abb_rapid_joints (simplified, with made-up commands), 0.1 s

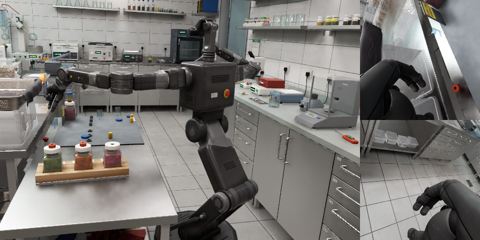R joints 81 80 -51 119 -93 83 -155, 397 -336 304, 0 0 -100, 97 25 0, 30, tips 15 25 125, 24 69 126, 6 69 125, -10 40 66, -21 39 60. L joints 83 98 -81 79 96 -49 -45, 388 702 190, 11 39 -91, -96 27 0, 44, tips 15 -17 124, 24 -76 126, 6 -76 126, -10 -40 66, -22 -39 60. Torso joints 339. Base. Camera -1178 1309 585, 70 -67 -26, -68 -73 5
T_ROB_R: MoveAbsJ [81.0,80.1,-50.9,119.4,-92.5,82.8,-155.2], v10, fine, tool0;
T_ROB_R: g_MoveTo 29.7;
T_ROB_R: Set_thumb [14.8,24.6,124.6];
T_ROB_R: Set_index [24.0,69.3,125.7];
T_ROB_R: Set_middle [5.9,69.4,125.3];
T_ROB_R: Set_ring [-10.0,40.0,66.0];
T_ROB_R: Set_little [-21.3,38.9,59.8];
T_ROB_L: MoveAbsJ [83.1,97.6,-80.9,78.9,96.2,-49.0,-44.7], v10, fine, tool0;
T_ROB_L: g_MoveTo 44.0;
T_ROB_L: Set_thumb [14.7,-17.3,124.5];
T_ROB_L: Set_index [24.1,-76.2,125.6];
T_ROB_L: Set_middle [6.4,-76.3,125.7];
T_ROB_L: Set_ring [-9.8,-40.0,66.0];
T_ROB_L: Set_little [-21.7,-38.7,59.6];
Set_torso [339.3];
Set_base [0.0,0.0,0.0];

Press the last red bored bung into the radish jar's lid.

T_ROB_R: MoveAbsJ [81.0,80.0,-50.9,119.3,-92.6,82.8,-155.2], v10, fine, tool0;
T_ROB_R: g_MoveTo 30.1;
T_ROB_R: Set_thumb [15.0,24.3,125.0];
T_ROB_R: Set_index [24.0,69.4,125.7];
T_ROB_R: Set_middle [5.8,69.5,125.4];
T_ROB_R: Set_ring [-10.3,40.8,65.3];
T_ROB_R: Set_little [-21.0,38.9,59.9];
T_ROB_L: MoveAbsJ [82.2,96.8,-82.1,78.0,96.8,-47.0,-45.0], v50, fine, tool0;
T_ROB_L: g_MoveTo 44.3;
T_ROB_L: Set_thumb [14.4,-17.8,124.5];
T_ROB_L: Set_index [24.1,-76.3,125.6];
T_ROB_L: Set_ring [-9.9,-40.0,65.6];
T_ROB_L: Set_little [-21.5,-38.8,59.7];
Set_base [0.2,0.0,0.0];
